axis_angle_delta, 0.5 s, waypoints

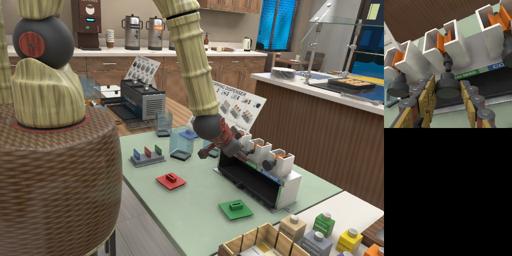R 557 -241 919, 80 12 -58, -16 -90 -41, 36. Base. Camera -195 -728 1337, 67 65 -36, 72 -69 8

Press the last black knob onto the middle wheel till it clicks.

position: 1.3 -0.3 0.0; rotation: 0.79 0.61 0.06 0.1; gripper: 2.8
base: 0.0 0.0 0.0
